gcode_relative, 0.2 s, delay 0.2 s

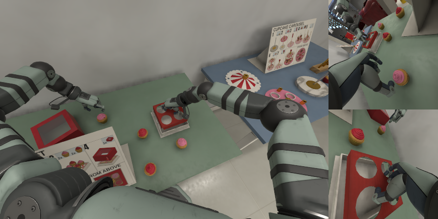R 511 84 69, 0 0 -100, 17 99 0, 25, tips 13 13 91, 14 65 91, 5 37 56, -9 35 50. L 407 448 105, 0 0 -100, -21 98 0, 37, tips 13 -5 95, 13 -74 96, 5 -36 62, -9 -34 55. Base. Head 14 55. Camera 125 20 656, 56 14 -82, 24 -97 0

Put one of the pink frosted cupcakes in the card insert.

T1 G91 G1 X0.0 Y0.0 Z0.0 A0.0 B0.0 C0.0 S10.2
T2 G91 G1 X0.0 Y0.0 Z0.0 A0.0 B0.0 C0.0 S74.1
T2 M100 (thumb) 1.1 9.0 2.4
T2 M100 (index) 3.1 -5.3 2.6
T2 M100 (middle) -0.1 -36.6 23.9
